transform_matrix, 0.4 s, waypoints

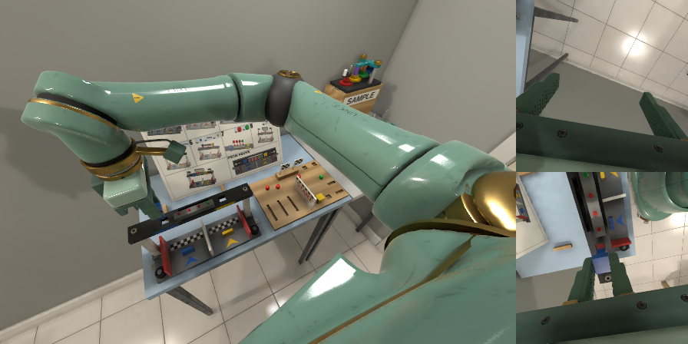R 438 7 204, 0 0 -100, -99 17 0, 21. L 475 338 249, 0 0 -100, 0 100 0, 110. Base. Camera 155 -45 532, 54 -39 -74, -58 -81 0
right matrix: -0.167 -0.986 -0.001 0.438 -0.986 0.167 -0.004 0.007 0.004 0.000 -1.000 0.204; gripper: 0.021
left matrix: -1.000 0.000 -0.001 0.475 0.000 1.000 0.001 0.338 0.001 0.001 -1.000 0.249; gripper: 0.110
base: 0.000 0.000 0.000

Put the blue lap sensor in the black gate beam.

right matrix: -0.167 -0.986 0.003 0.439 -0.986 0.167 0.003 0.007 -0.004 -0.002 -1.000 0.192; gripper: 0.000
left matrix: -1.000 0.000 -0.001 0.474 0.000 1.000 0.000 0.338 0.001 0.000 -1.000 0.249
